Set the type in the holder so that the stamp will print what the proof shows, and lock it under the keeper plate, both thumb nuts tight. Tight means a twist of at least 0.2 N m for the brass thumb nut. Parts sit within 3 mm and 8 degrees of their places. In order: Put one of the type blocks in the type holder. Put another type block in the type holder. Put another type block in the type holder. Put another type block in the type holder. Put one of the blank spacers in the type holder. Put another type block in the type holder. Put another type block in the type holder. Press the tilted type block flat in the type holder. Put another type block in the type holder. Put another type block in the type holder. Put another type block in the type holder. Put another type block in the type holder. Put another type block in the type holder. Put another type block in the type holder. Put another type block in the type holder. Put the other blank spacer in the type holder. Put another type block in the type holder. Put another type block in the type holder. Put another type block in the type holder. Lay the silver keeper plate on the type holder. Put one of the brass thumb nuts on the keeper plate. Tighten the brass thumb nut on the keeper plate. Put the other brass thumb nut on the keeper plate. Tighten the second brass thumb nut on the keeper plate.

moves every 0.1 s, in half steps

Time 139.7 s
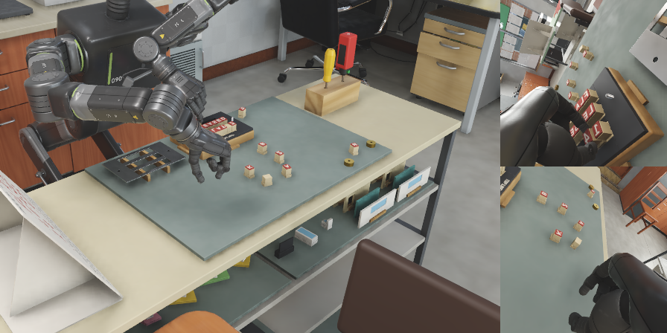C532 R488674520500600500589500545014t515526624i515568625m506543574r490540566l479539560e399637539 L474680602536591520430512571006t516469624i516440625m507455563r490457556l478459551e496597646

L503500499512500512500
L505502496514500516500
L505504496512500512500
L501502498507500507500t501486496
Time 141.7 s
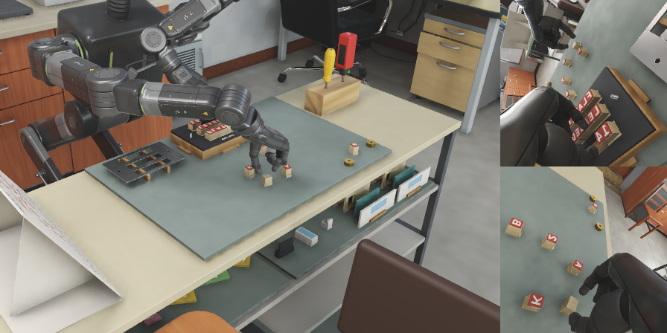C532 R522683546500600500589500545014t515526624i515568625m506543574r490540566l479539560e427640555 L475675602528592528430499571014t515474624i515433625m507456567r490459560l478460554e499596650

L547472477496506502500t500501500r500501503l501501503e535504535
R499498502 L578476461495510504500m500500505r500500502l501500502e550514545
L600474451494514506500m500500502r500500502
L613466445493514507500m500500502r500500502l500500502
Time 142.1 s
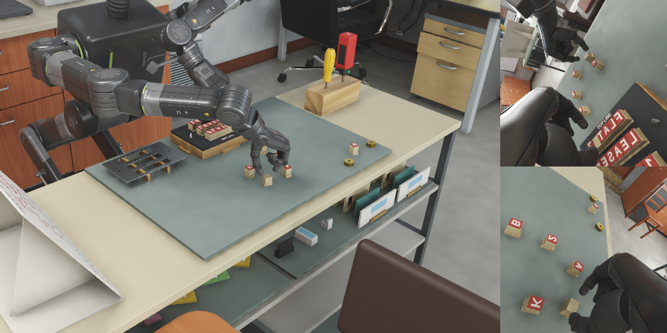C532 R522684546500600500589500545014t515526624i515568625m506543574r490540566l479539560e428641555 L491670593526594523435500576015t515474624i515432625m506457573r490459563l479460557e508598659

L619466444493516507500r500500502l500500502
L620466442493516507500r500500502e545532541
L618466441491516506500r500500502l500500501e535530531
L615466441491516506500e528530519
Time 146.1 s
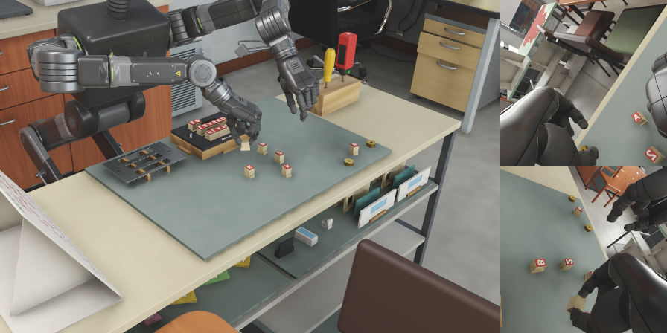C532 R506675568506600500600494501005t515532624i516560625m507544565r490541557l479541552e405624544 L539657569519598510453500588015t515474624i515432625m506457574r490459566l478461559e521613665

R433474595500552496500e475442510
R434476593500554496500m500501498r499501499l500501499e498476508
R431484601500560496500e520478517
R426492610499564495500e546458540
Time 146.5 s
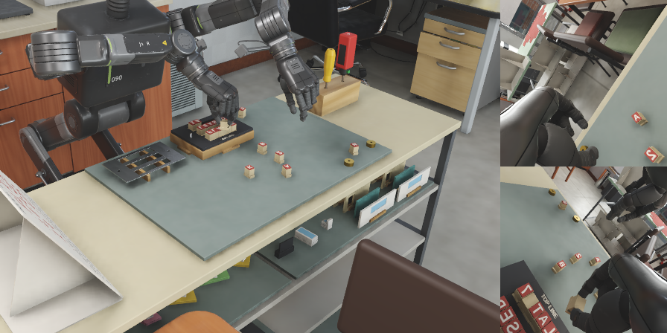C532 R492671587509600497593490463006t515532624i516560625m507545562r490542556l478542551e402615546 L539657569519598510453500588015t515474624i515432625m506457574r490459566l478461559e521613665

R427496608497564493500t502514496r500502499e565448558
R432496599496558495500e574450571
R446506577497546498500e568464565 Le497496498
R462518554498532499500e558484552
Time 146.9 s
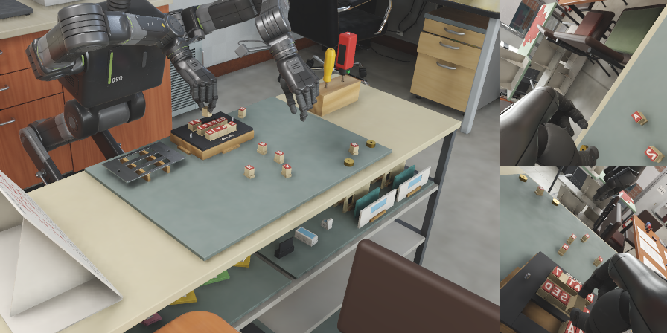C532 R480672604511599490573485434006t515532624i516560625m507545562r490543556l478542551e415605559 L539657569519598510453500588015t515474624i515432625m506457574r490459566l478461559e521613665

R480532530500518500500e542504528
R490542513501508503500e530518512
R495534504
hold
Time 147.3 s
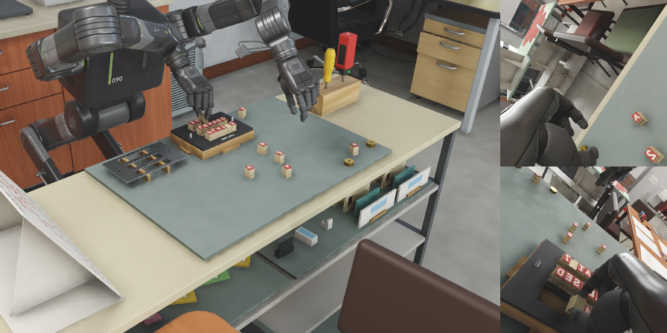C532 R478679606510599490569486429006t515532624i516560625m507545562r490543556l478542551e422607563 L540657569519598510453500588015t515474624i515432625m506457574r490459566l478461559e521613665

hold
hold
hold
hold
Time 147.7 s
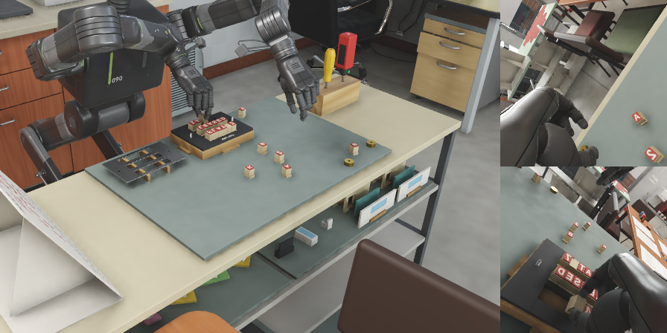C532 R478679606510599490569486429006t515532624i516560625m507545562r490543556l478542551e422607563 L539657569519598510453500588015t515474624i515432625m506457574r490459566l478461559e521612665

hold
R498498499
R499498497
hold
hold
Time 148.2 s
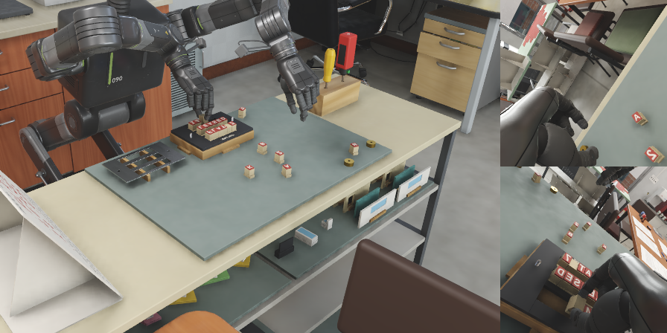C532 R478679606510599490570486430006t515532624i516560625m507545562r490543556l478542551e422607563 L539657569519598510453500588015t515474624i515432625m506457574r490459566l478461559e521612665

hold
R497500501
R494502499
R490504497501502498500
R492504498
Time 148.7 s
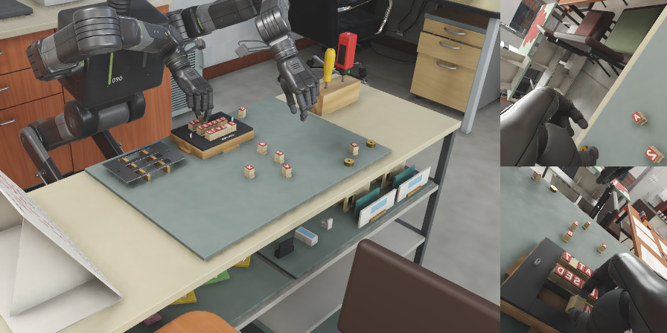C532 R477680606510599490569486429006t515532624i516560625m507545562r490543556l478542551e421608562 L539657569519598510453500588015t515474624i515432625m506457574r490459566l478461559e521612665

R495506501
R496504502502500501500
R496500502504500505500
R499500497511500509500
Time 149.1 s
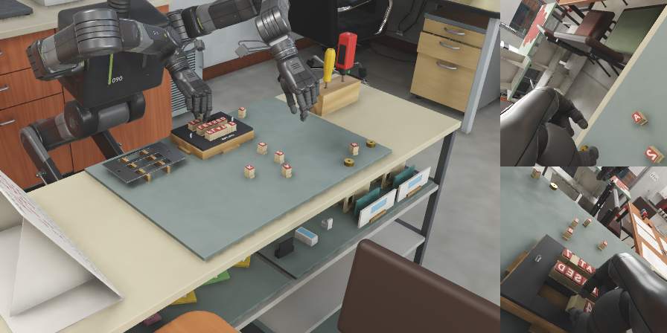C532 R477681606509599492569488429006t515532624i516561625m507545562r490543556l478542551e421608562 L539657569519598510453500588015t515474624i515432625m506457574r490459566l478461559e521612665

R501500494517500515500
R501500494513500513500
R500500496507500507500
hold
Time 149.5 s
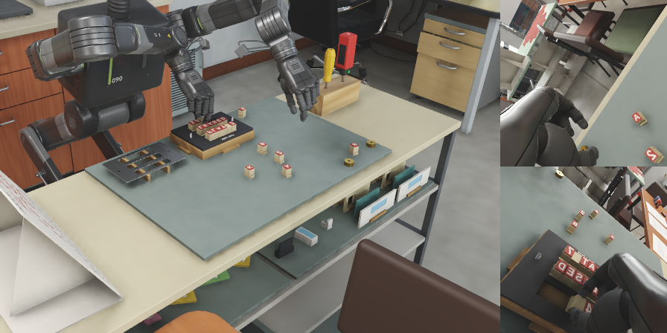C532 R477681605501600500569499428006t515532624i516561625m507545562r490543556l478542551e419611558 L539657569519598510453500588015t515474624i515432625m506457574r490459566l478461559e521612665

R498498499502500501500
hold
hold
hold
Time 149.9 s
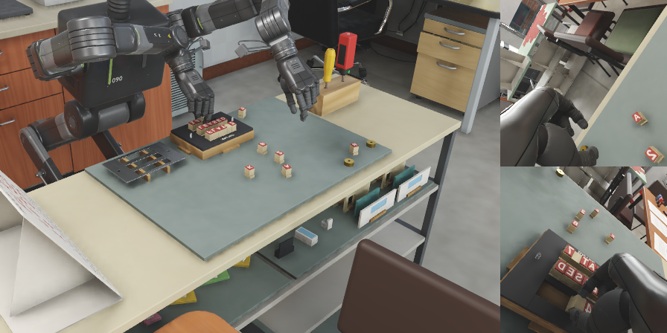C532 R477681605501600501570500428006t515532624i516561625m507545562r490543556l478542551e419611558 L539657569519598510453500588015t515474624i515432625m506457574r490459566l478461559e521612665

R497500501t501507498i501493498 L522498511498502503500
Rt499500500i500499500 L551498524496502507500
Rt500499500i500501500 L585498540494504510500
R499500502t500499500i500502500 L605498550494504513500e528532543
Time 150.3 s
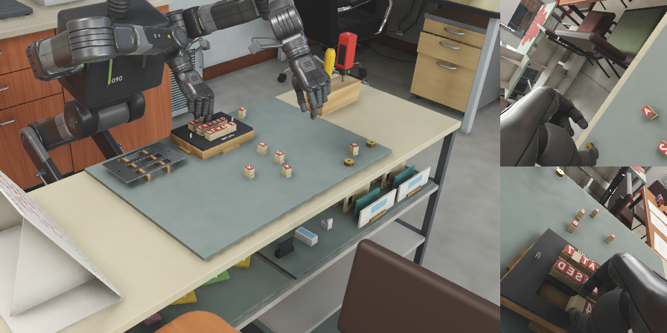C532 R477681605501600501570500428008t515530624i516562625m507545562r490543556l478542551e419611558 L548657573515599507454500589015t515474624i515432625m506457574r490459566l478461559e525616670

R496500502t500498500i500502500 L617496557493504515500e525532536
R495496504t500498500i500503500 L616496556493504515500e519538526
R496490502t500497500i500503500 L607498551492504514500e515536509
R496480502t500499500 L595498544493504512500
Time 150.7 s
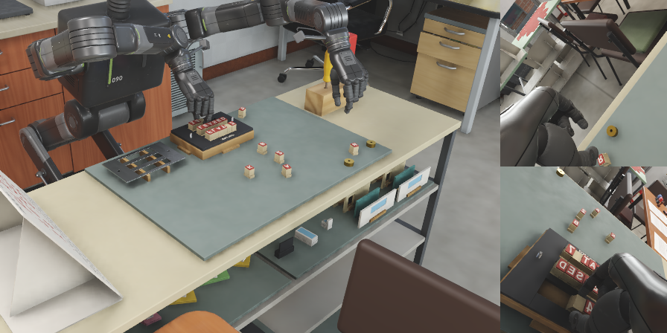C532 R477681605501600501570500428012t515528624i516565625m507545562r490543556l478542551e419611558 L572657584504600502457500590015t515474624i515432625m506457574r490459566l478461559e529623676

R496466500t500499500m500499505r500498503l501498502 L567496532496504507500
R499460497t500499500i499502500m500498507l501497503 L541500521498502503500
R518470483500502500500m500498508r500498506l500498505 L518496509
R538488465500506500500m500500504r500499504e499504497
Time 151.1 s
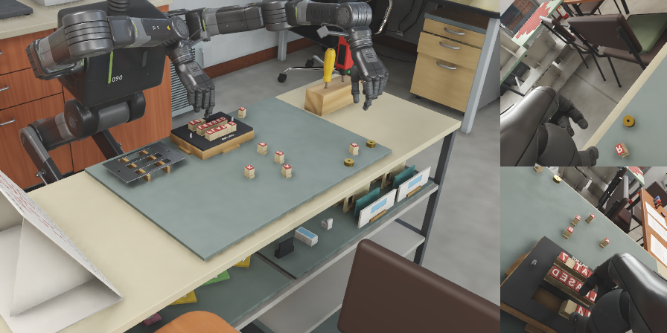C532 R478675604501600501569500428013t515527624i515567625m507543569r490541559l479539554e417608558 L582657589500600499458501591015t515474624i515432625m506457574r490459566l478461559e529625674

R566498442500510500500m500501504e507512497 L497498501500500500500
R585498425498512499500m500501503r500500502l501500502
R596498416498514499500t500499500r500500502
R599500410498514499500m499500502r500500502l501500502
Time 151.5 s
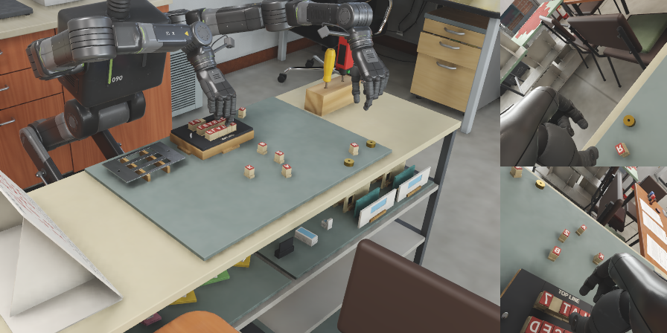C532 R495675591500600500563500422014t515526624i515568625m507543573r490541563l479539557e420612558 L582657589500600499458501591015t515474624i515432625m506457574r490459566l478461559e529626674

R600510413500514500500r500500502l500500502e540532515
R601522412498514499500r500500502
R601530412499514497500
R599530415498514496500
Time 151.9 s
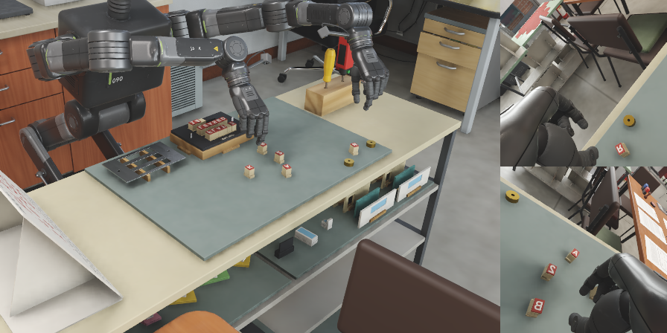C532 R516679573499600501555501417015t515526624i515568625m506543574r490541565l478539559e429620562 L582657589500600499458501591015t515474624i515432625m506457574r490459566l478461559e529626674

R589520423498512496500e560576536
R577510432497510498500e562582545
R552508450498508499500e549568542
R533510469499506497500
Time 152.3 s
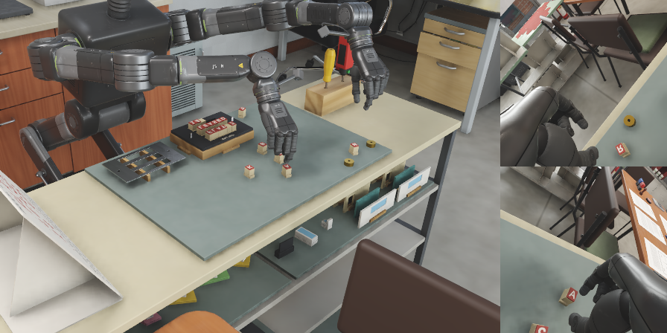C532 R532682559499600500549500413015t515526624i515568625m506543574r490541565l478539559e440634570 L582657589500600499458501591015t515474624i515432625m506457574r490459566l478461559e529626674

R517506484499504497500
hold
hold
hold
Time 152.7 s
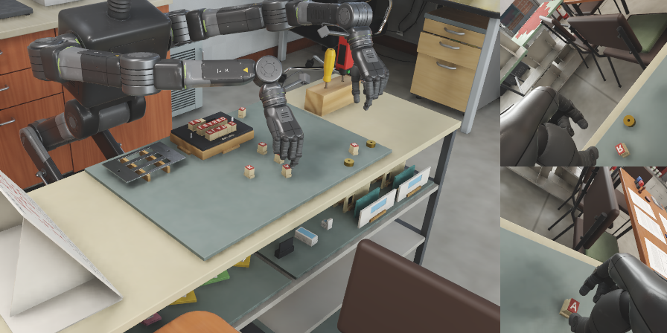C532 R535683557500600500547500412015t515526624i515568625m506543574r490541565l478539559e442636573 L582657589500600499458501591015t515474624i515432625m506457574r490459566l478461559e529626674

hold
hold
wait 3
R496512500t500504500i500496500
R494526499
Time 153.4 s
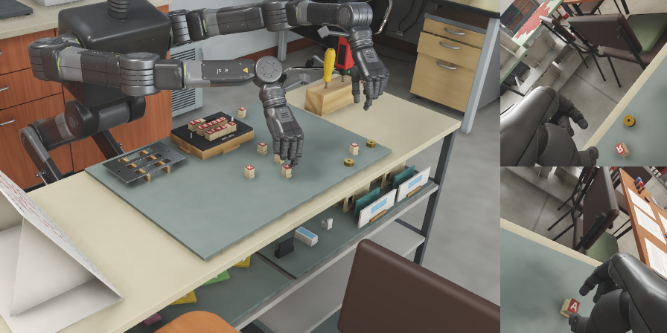C532 R535684557500600500547500412014t515526624i515567625m506543574r490541565l478539559e442636572 L582657589500600499458501591015t515474624i515432625m506457574r490459566l478461559e529626674

R494526499i500495500
R496512500t500503500i500495500
Rt500503500i500495500
Rt500503500
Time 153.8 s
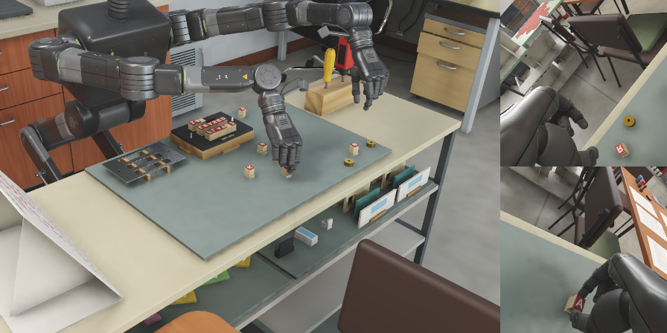C532 R534688557500600500547500412007t515530624i515562626m506543574r490541565l478539559e442638572 L582657589500600499458501591015t515474624i515432625m506457574r490459566l478461559e529626674

Ri501496499
R497494501t501508498i501491497m500500498r500500498l500500498
R497472501t502514496i503486495m500500497r500500497l501500497e505502508
R495448501t502515495i502486495
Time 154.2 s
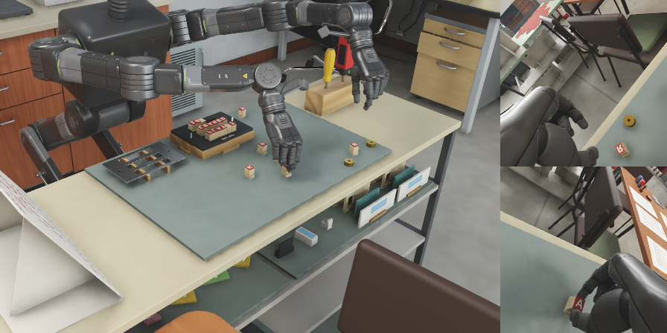C532 R534686557500600500547500412006t515531624i516560625m506543573r490541564l479539558e442638572 L582657589500600499458501591015t515474624i515432625m506457574r490459566l478461559e529626674

R484446511500498500500t501516495i502485495m500500497r500500497l501501497
R470460526498496499500m500500497r500500497
R449480549497492498500t502515495m500500497l500501498
R430488569495490497500m500500497r500500497l500500498
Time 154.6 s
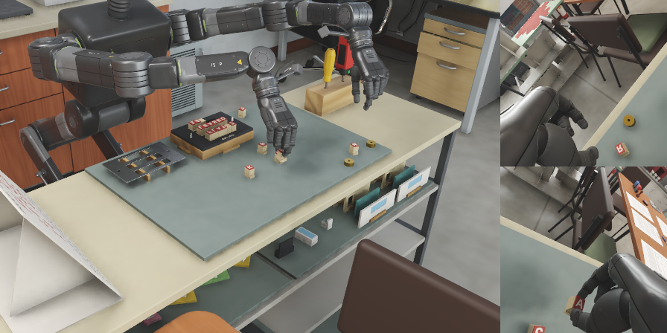C532 R529678562501600498550498413005t515532624i516560625m506544569r490541560l479540555e438634566 L582657589500600499458501591015t515474624i515432625m506457574r490459566l478461559e529626674

R409480588495486497500e451480449
R399466600495484497500m500500497r500501497l500501498e453458462
R394462604495484497500e459450475
R394468604495484497500m500500497l500501498e470464484
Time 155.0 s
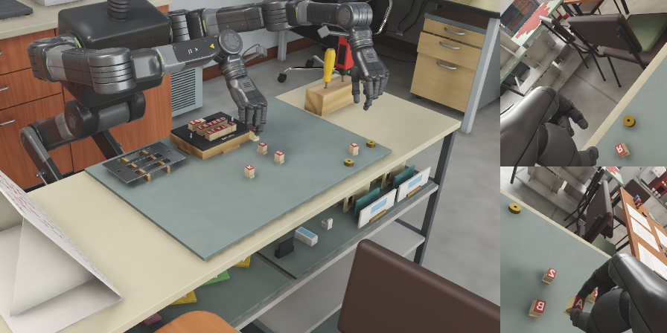C532 R510673581505600494558492419005t515532624i516560625m506544566r490541557l479541552e428627558 L582657589500600499458501591015t515474624i515432625m506457574r490459566l478461559e529626674

R394480604497484498500m500500497r499501499l500501499e481474493
R394492604496484500500e490474501
R402496595497486498500m500501498r499501499e494450517
R418500581497488498500e497442524
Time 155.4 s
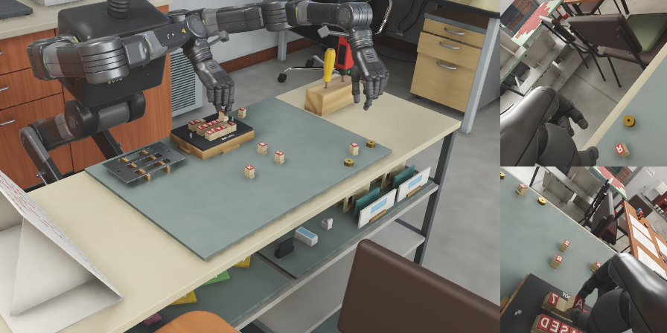C532 R490671600509599491566487426005t515532624i516560625m506544563r490542556l478542551e424620557 L582657589500600499458501591015t515474624i515432625m506457574r490459566l478461559e529626674

R440508560498492499500
R459518541497494501500
R479532520
R490538508
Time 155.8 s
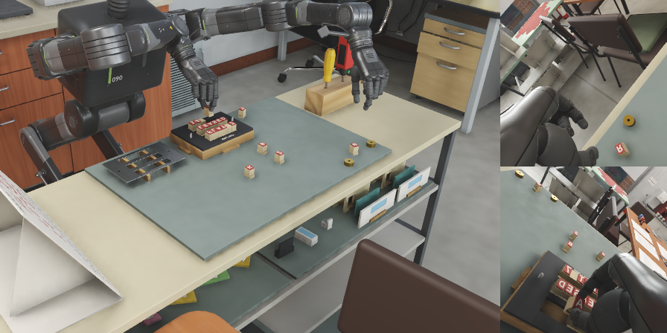C532 R481674609510599490569485430006t515532624i516560625m506545562r489542556l478542551e426616561 L582657589500600499458501591015t515474624i515432625m506457574r490459566l478461559e529626674

R495528501
hold
hold
hold
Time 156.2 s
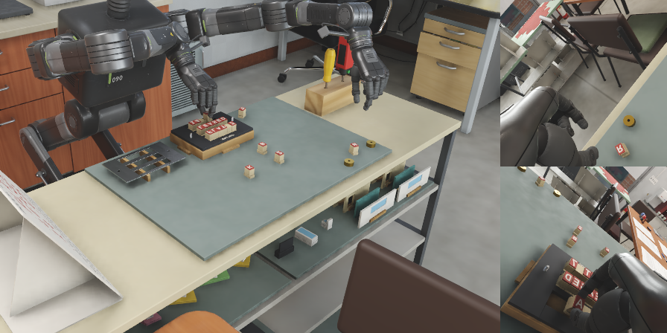C532 R481678609510599490569486429006t515532624i516560625m506545562r489542556l478542551e427619561 L582657589500600499458501591015t515474624i515432625m506457574r490459566l478461559e529626674

hold
R497498498501500498500
R494500494
R493502493502502497500 L496496500
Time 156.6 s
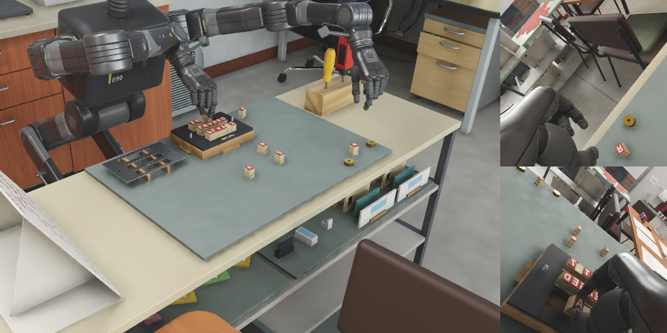C532 R480678608511599490569486429006t515532624i516560625m506545562r489542556l478542551e427619560 L582657589500600499458501591015t515474624i515432625m506457574r490459566l478461559e529626674

R493504496
R496506500
R496504502
R496502502504500505500
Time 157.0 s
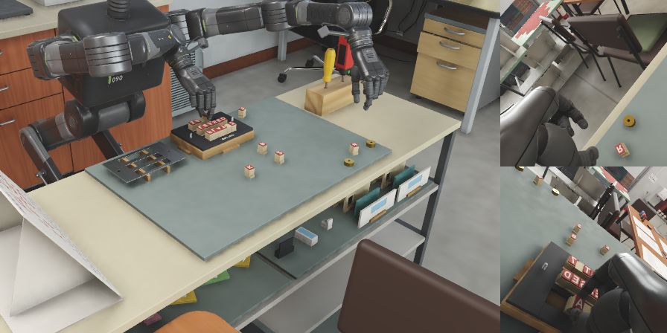C532 R480680608511599491569486429006t515532624i516560625m506545562r489542556l478542551e427620560 L582657589500600499458501591015t515474624i515432625m506457574r490459566l478461559e529626674

R499500497512500512500
R502500492517500515500
R500502493513500513500
R499502495507500507500e491500492
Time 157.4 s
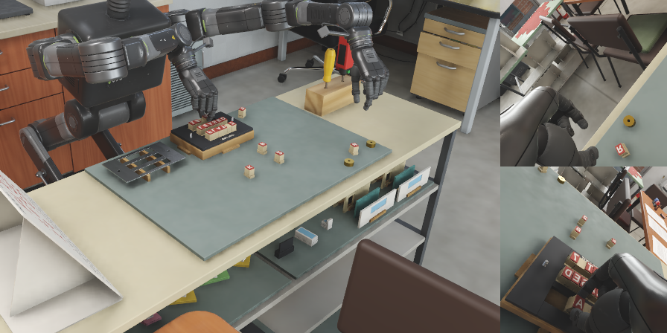C532 R480680607502600500569498428006t515532624i515560625m506545562r489542556l478542551e425622557 L582657589500600499458501591015t515474624i515432625m506457574r490459566l478461559e529626674

hold
R498498499
hold
hold
Rt501513496i502486495 L497518501
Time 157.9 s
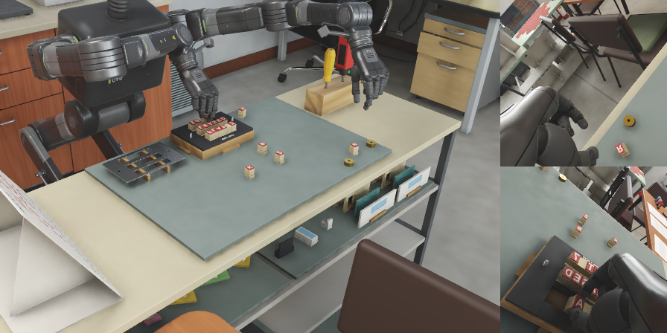C532 R480681607502600500569499428006t515532624i515560625m506545562r489542556l478542551e424621557 L582657589500600499458501591015t515474624i515432625m506457574r490459566l478461559e529626674

R497500501t500506498i501494498 L497540501
Rt500499500i500501500 L497568501
R497500501 L497582501e512536514
R496498502t500499500i500502500 L497586501e510534511
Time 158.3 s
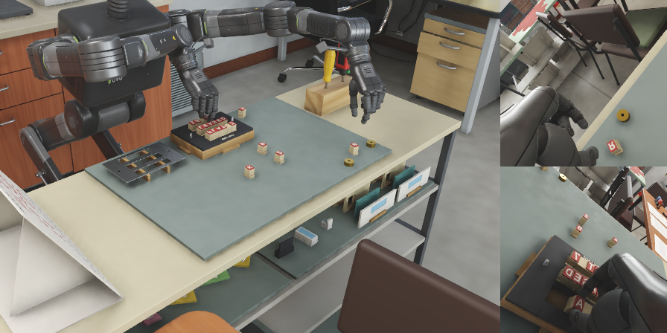C532 R480681607502600500569499428008t515530624i515562626m506545562r489542556l478542551e424622557 L582669589500600500458500591015t515474624i515432625m506457574r490459566l478461559e531631677

R495496501t500498500 L497574501
R495488501t500496500i499503500 L495552501
R495482501t500496500i499505500m500499505r500500503l501498502 L495534501
R496468502m500499504r500499504l500499503 L497516501
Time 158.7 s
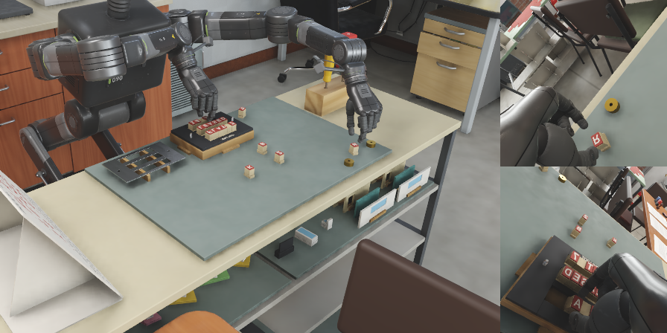C532 R480679608502600500569499428013t515527624i515565626m506544563r489542557l478541552e424621557 L582682589500600499458501591015t515474624i515432625m506457574r490459566l478461559e532636679

R499458502500498500500i500502500m500499507r500498507l501498506
R506470509500482500500m500500504r500500504
R513490517500464500500m500500503r500500503l500500503
R523502531500444500500m500500502r500500502l500500502
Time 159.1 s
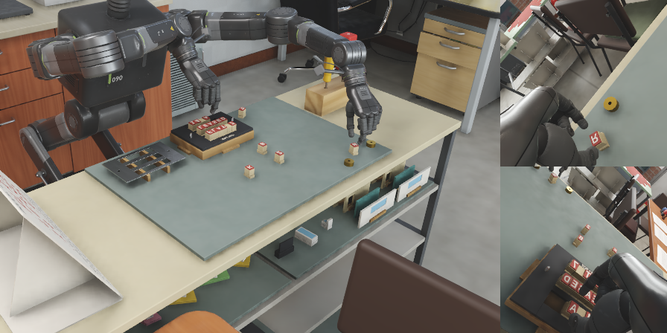C532 R481674610502600500577499437015t515526624i515568626m506543569r490541563l478539557e422619556 L582683589500600499458501591015t515474624i515432625m506457574r490459566l478461559e532637679

R530504539500428500500m500500502
R536500545500418500500m500500502r500500502e493530481
R536498545500414500500m500500502l501500501e495530485
R537496546501412498500m500500502r500499501e500534488
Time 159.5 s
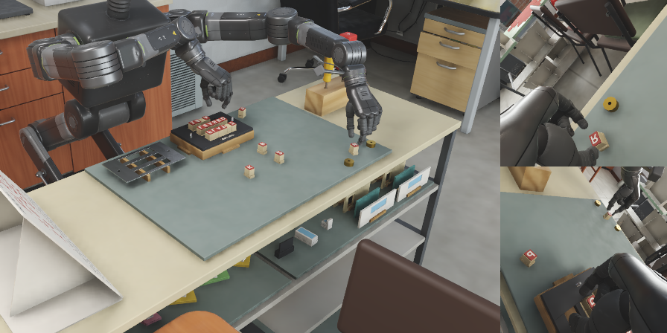C532 R488675618500600500599500485015t515526624i515568626m506543571r490541565l478539559e422624553 L582683589500600499458501591015t515474624i515432625m506457574r490459566l478461559e532637679

R537498546501412498500m500500502
R537498546501412498500m500500502r500499501
R537500546501414498500m500501502
R539510547501414498500
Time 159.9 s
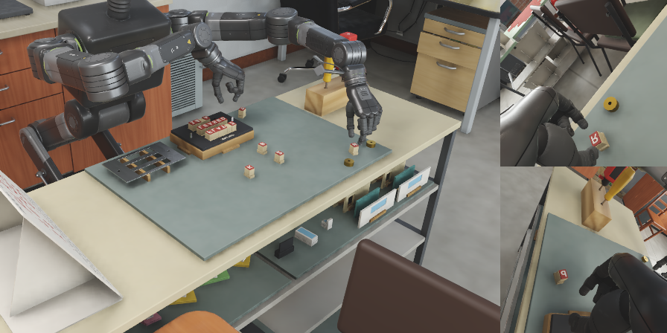C532 R496675627500600500590500544015t515526624i515568626m506543574r490540566l479539559e426632554 L582683589500600499458501591015t515474624i515432625m506457574r490459566l478461559e532637679

R537520546501414498500
R533532541501422498500
R528534536501434498500e546544544
R517526527500452500500e534512537
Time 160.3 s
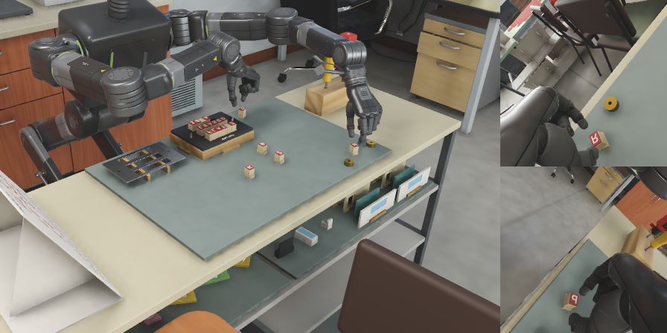C532 R503681636499600501554500584015t515526624i515568626m506544575r490540566l479539559e435644562 L582683589500600499458501591015t515474624i515432625m506457574r490459566l478461559e532637679

R510514518500468500500e521492527
R504506509501482498500e512494514
hold
hold
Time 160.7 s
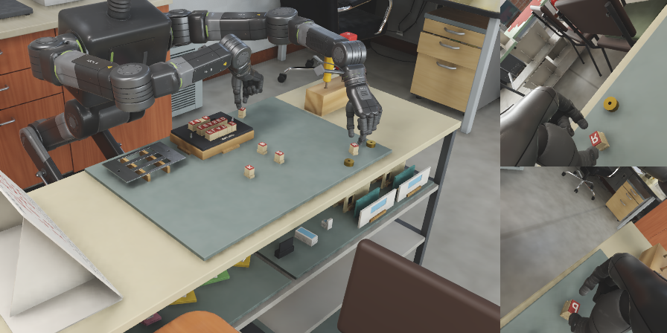C532 R505683639500600501540499592015t515526624i515568626m506544575r490540566l479539559e438642566 L582683589500600499458501591015t515474624i515432625m506457574r490459566l478461559e532637679

R497496498
hold
R498506499t500504501i500494500
R499522497e500496500
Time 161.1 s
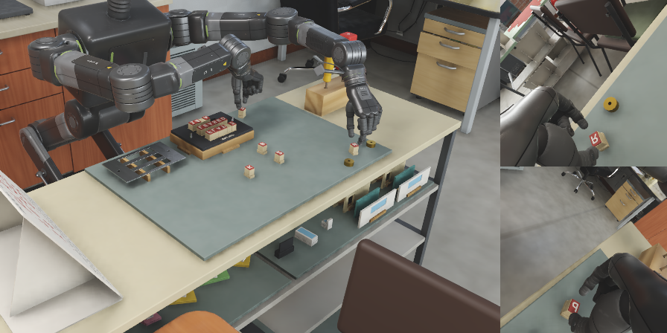C532 R505683638500600501540499592014t515526624i515567626m506544575r490540566l479539559e438643565 L582683589500600499458501591015t515474624i515432625m506457574r490459566l478461559e532637679

R499526497t500504500i500494500e500494500
R499516497498498499500t500506500i500496500e501496503
R497506501t501504499i501496499m500500499
R497502501500500500500t501509498i502491497m500500498r500501498l500500499
